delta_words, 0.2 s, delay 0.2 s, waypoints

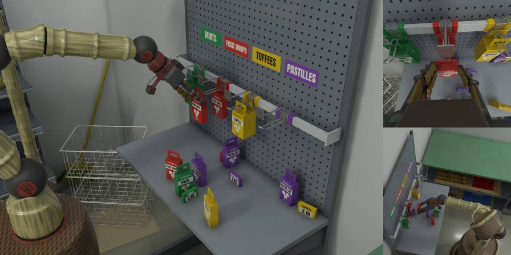R -10 622 1265, 53 77 35, 55 0 -83, 57. Base. Camera 924, -2 51 86, 100 4 0

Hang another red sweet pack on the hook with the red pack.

R right 12 down 7 away 9 tipaway 0 close 2 B499500500
